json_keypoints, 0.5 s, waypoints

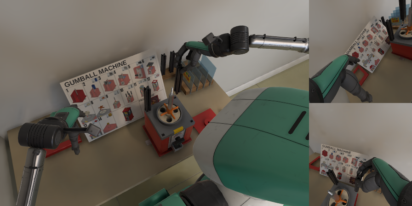R 472 -100 351, 3 50 -87, 100 -6 1, 14, tips 14 33 124, 23 62 125, 6 62 125, -10 42 56, -22 42 51. L 431 300 316, 0 0 -100, -91 42 0, 96, tips 15 16 121, 21 -108 123, 4 -110 123, -13 -111 119, -28 -108 100. Base. Camera 58 255 925, 48 -29 -83, -50 -86 1
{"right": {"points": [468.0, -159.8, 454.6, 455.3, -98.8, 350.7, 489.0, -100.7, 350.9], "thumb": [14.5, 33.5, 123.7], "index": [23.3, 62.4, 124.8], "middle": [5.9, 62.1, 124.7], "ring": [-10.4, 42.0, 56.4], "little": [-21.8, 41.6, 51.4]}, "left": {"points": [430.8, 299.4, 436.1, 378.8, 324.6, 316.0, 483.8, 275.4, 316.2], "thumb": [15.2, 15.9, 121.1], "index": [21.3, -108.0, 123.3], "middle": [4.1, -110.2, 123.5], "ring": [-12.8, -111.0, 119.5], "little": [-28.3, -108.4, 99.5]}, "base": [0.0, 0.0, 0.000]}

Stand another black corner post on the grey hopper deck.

{"right": {"points": [468.3, -154.3, 431.8, 462.3, -93.3, 328.2, 482.5, -94.4, 328.3], "thumb": [17.0, 59.4, 112.7], "index": [21.4, 48.9, 120.0], "middle": [5.3, 47.7, 118.7], "ring": [-10.6, 42.3, 56.2], "little": [-21.4, 41.5, 51.3]}, "left": {"points": [430.4, 299.6, 436.2, 378.4, 324.8, 316.1, 483.4, 275.6, 316.3], "thumb": [15.6, 16.1, 121.0], "index": [21.6, -112.0, 120.7], "middle": [4.2, -110.4, 123.5], "ring": [-12.7, -111.1, 119.4], "little": [-28.3, -108.5, 99.4]}, "base": [0.2, -0.1, 0.000]}
